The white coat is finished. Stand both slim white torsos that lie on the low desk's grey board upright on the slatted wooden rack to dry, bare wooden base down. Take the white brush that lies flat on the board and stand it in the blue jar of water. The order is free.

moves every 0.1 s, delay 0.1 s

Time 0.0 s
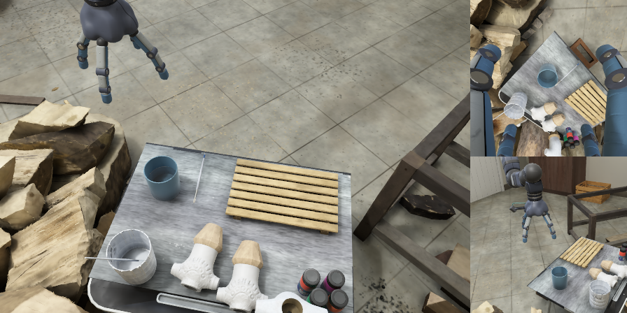C553 R443616395500600500599500483150t500414647i586500647m500586647r414500647e482573446

hold
B504501505
B515505519
B528511536
B540517551
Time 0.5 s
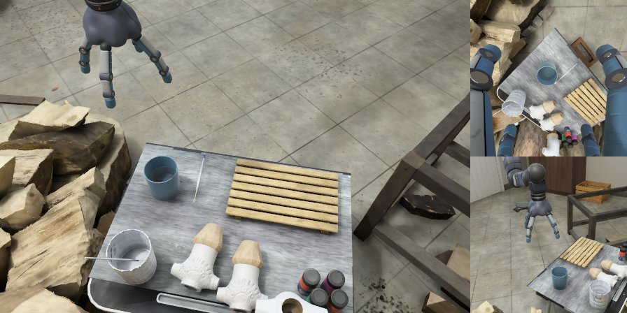C553 R446617389500600500599500487150t500414647i586500647m500586647r414500647e483573443

B548520561
B551521565
B549520563
B543518555
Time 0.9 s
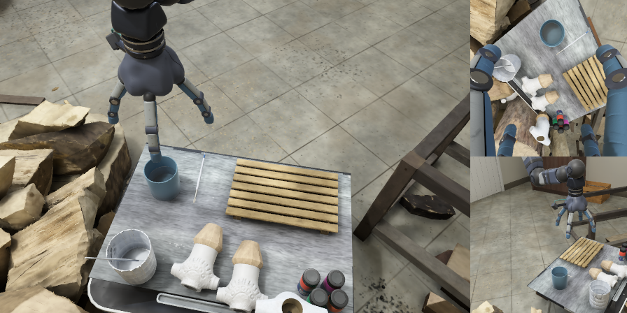C553 R470616357500600500600500505150t500414647i586500647m500586647r414500647e495573419

B533514543
B519509526
hold
hold
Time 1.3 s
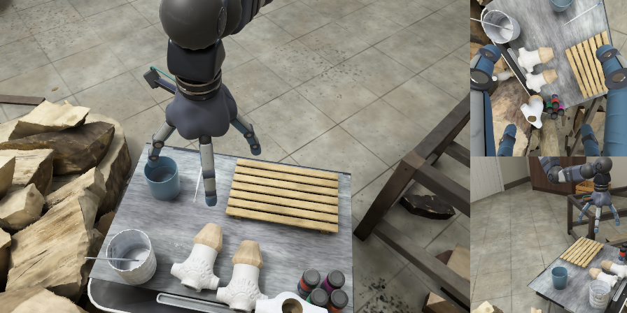C553 R488616340500600500599500516150t500414647i586500647m500586647r414500647e507573402

hold
hold
hold
hold
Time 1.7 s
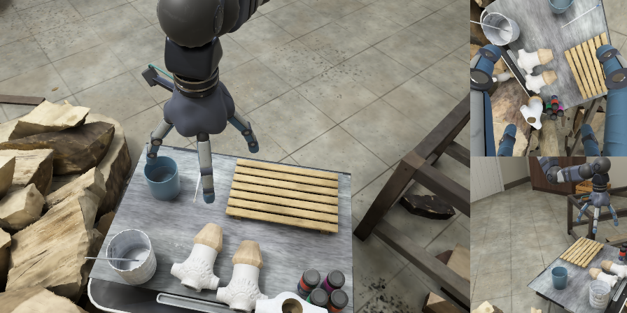C553 R487616341500600500599500516150t500414647i586500647m500586647r414500647e507573402

R497513491496496502500t500501500
R494527480491491503500t500504500i496500500m500496500r504500500
R493536475489489504500t500507500i493500500m500493500r507500500
R492539473487488506500t500510500i490500500m500490500r510500500
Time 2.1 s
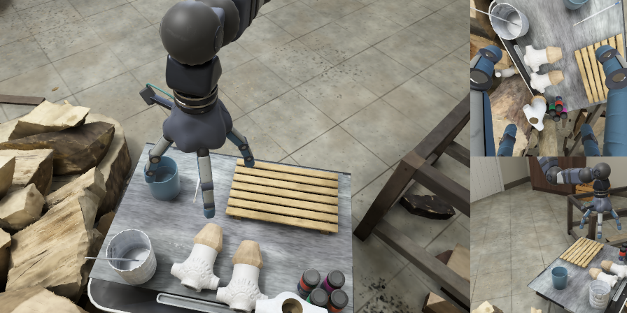C553 R485624335497600492597504524150t500417647i584500647m500584647r416500647e507573403

R492537473487488507500t500510500i489500500m500489500r511500500
R493533477489489506500t500509500i489500500m500489500r511500500
R494527480491491505500t500506500i490500500m500490500r510500500
R496521485493494504500t500505500i496500500m500496500r504500500
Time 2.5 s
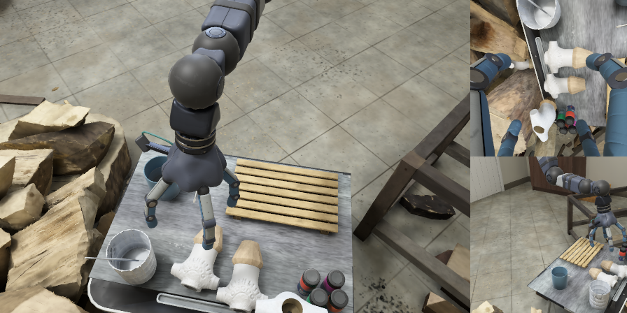C553 R482639324492597475591517538126t500429647i570500647m500570647r430500647e508574403

R498512492496497503500t500505500i496500500m500496500r504500500
Rt500502501i490500501m500490501r510500501
Rt500496500i500500499m500500499r500500499
Rt500499499i500500499m500500499r500500499
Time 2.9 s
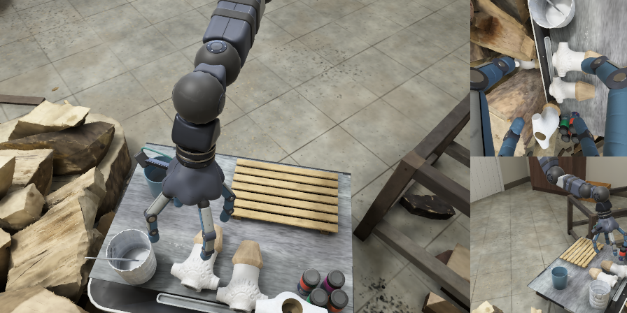C553 R481643321490595470589522541114t500433647i563500647m500563647r437500647e508573402

Rt500502499i501500499m500501499r499500499
R500503500t500513500i484500500m500484500r516500500e500504501
R500510500t500503500i501500500m500501500r499500500e500510501
R500516500e500517501
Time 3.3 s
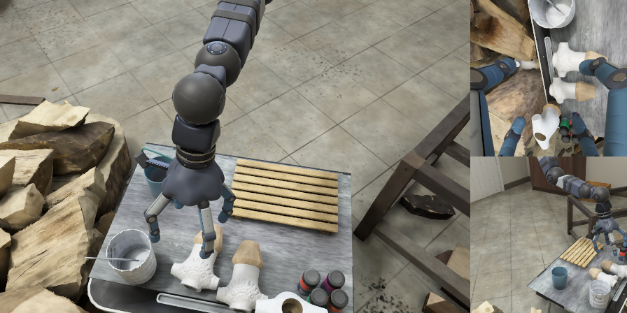C553 R481644321490595470589522541104t500438647i558500647m500558647r442500647e508574402

R500521500e500521501
R500526500e500522500
R500527500t500499500e499521500
R500523500e500521500
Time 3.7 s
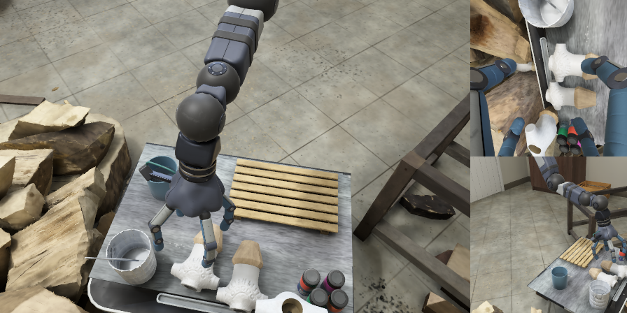C553 R481655321490595470589522541113t500435647i565500647m500565647r435500647e508582402

R500520499e500521501
R500522500e500521501
R500521500e500521501
R500520500e500521501
